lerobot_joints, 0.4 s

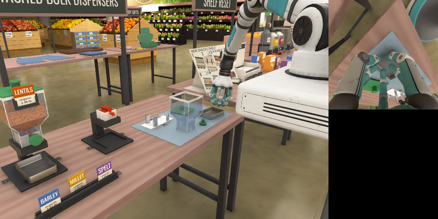R joints 40 65 71 12 51 -134, 559 -366 54, 1 19 -98, 5 98 19, 28, tips 0 -22 147, 21 -7 147, 13 18 147, -13 18 146, -21 -7 147. Torso joints 748. Base. Camera -86 694 480, 66 -66 -36, -71 -71 -1
{"j1.pos": 39.8, "j2.pos": 64.7, "j3.pos": 71.4, "j4.pos": 11.5, "j5.pos": 50.9, "j6.pos": -134.5, "grip.pos": 18, "thumb_x.pos": 0.0, "thumb_y.pos": -21.8, "thumb_z.pos": 146.7, "index_x.pos": 21.5, "index_y.pos": -6.9, "index_z.pos": 147.0, "middle_x.pos": 13.0, "middle_y.pos": 17.6, "middle_z.pos": 146.8, "ring_x.pos": -12.8, "ring_y.pos": 18.1, "ring_z.pos": 146.3, "little_x.pos": -21.4, "little_y.pos": -7.1, "little_z.pos": 147.0, "t1.pos": 747.9, "forward.pos": 0.0, "left.pos": 0.0, "turn_left.pos": 0.0}

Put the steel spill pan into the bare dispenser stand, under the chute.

{"j1.pos": 39.9, "j2.pos": 68.4, "j3.pos": 69.1, "j4.pos": 11.7, "j5.pos": 49.5, "j6.pos": -135.0, "grip.pos": 17, "thumb_x.pos": 0.0, "thumb_y.pos": -21.9, "thumb_z.pos": 146.8, "index_x.pos": 21.3, "index_y.pos": -7.0, "index_z.pos": 147.0, "middle_x.pos": 13.0, "middle_y.pos": 17.8, "middle_z.pos": 147.0, "ring_x.pos": -12.8, "ring_y.pos": 18.2, "ring_z.pos": 146.2, "little_x.pos": -21.3, "little_y.pos": -7.1, "little_z.pos": 147.0, "t1.pos": 747.9, "forward.pos": 0.0, "left.pos": 0.0, "turn_left.pos": 0.0}
